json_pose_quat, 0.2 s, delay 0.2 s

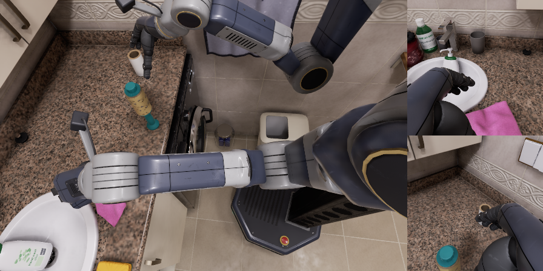R 551 1 1195, 37 38 -85, 71 -71 0, 96, tips 15 -12 123, 21 106 124, 4 106 125, -13 107 122, -28 104 102. L 552 294 1125, 38 -37 -85, -71 -71 0, 96, tips 15 12 123, 21 -106 124, 4 -106 125, -13 -107 122, -28 -104 102. Base. Camera 210 326 1595, 24 -39 -89, -92 -37 -9
{"right": {"position": [0.551, 0.001, 1.195], "rotation": [0.107, -0.888, -0.368, -0.254], "gripper": 0.096, "thumb": [0.015, -0.012, 0.123], "index": [0.021, 0.106, 0.124], "middle": [0.004, 0.106, 0.125], "ring": [-0.013, 0.107, 0.122], "little": [-0.028, 0.104, 0.102]}, "left": {"position": [0.552, 0.294, 1.125], "rotation": [0.105, 0.888, -0.367, 0.255], "gripper": 0.096, "thumb": [0.015, 0.012, 0.123], "index": [0.021, -0.106, 0.124], "middle": [0.004, -0.106, 0.125], "ring": [-0.013, -0.107, 0.122], "little": [-0.028, -0.104, 0.102]}, "base": [0.000, 0.000, 0.000]}

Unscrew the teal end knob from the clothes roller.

{"right": {"position": [0.550, 0.001, 1.196], "rotation": [0.107, -0.888, -0.368, -0.255]}, "left": {"position": [0.551, 0.294, 1.126], "rotation": [0.105, 0.888, -0.367, 0.256]}, "base": [0.048, 0.025, 0.018]}
